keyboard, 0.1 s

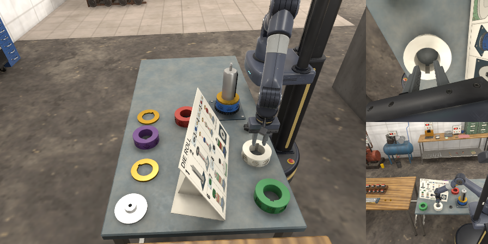R 287 729 706, 0 100 1, -100 0 3, 30. Base. Camera 815, -2 65 76, 100 4 0

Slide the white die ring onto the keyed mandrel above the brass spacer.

> a1 f9 s1
